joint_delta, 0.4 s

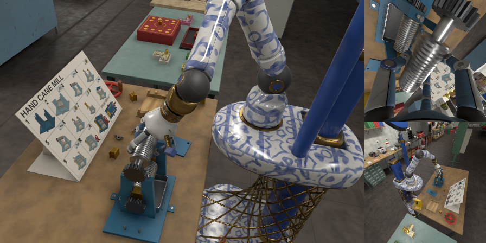R joints -7 29 59 113 -65 56 101, 416 331 242, 48 0 -88, 88 0 48, 56, tips 0 -39 152, 28 20 150, -27 21 150. Torso joints 574. Base. Camera 247 861 807, 9 -76 -65, -98 -19 8

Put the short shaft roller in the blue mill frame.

R487520472519463470537485t500525494i497488498m502487498 B500500500
